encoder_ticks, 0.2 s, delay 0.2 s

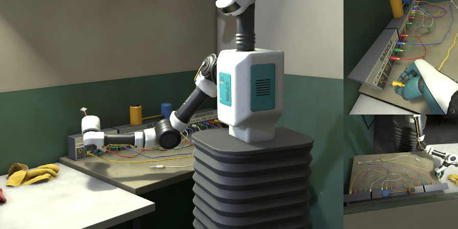R joints 26 24 68 -24 -100 163, 443 -582 873, 40 -58 -71, -91 -37 -21, 3, tips 16 33 124, 16 58 126, 7 45 66, -10 42 59, -22 40 53. Torso joints 360. Base. Camera 815 1431 1442, -35 -92 -20, -93 36 -1
2342,2323,2820,1771,915,3899,3,16,33,124,16,58,126,7,45,66,-10,42,59,-22,40,53,360,0,0,2048

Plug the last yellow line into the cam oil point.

2340,2326,2824,1773,913,3898,0,17,38,123,17,52,124,7,44,67,-10,42,58,-21,40,54,360,0,0,2048
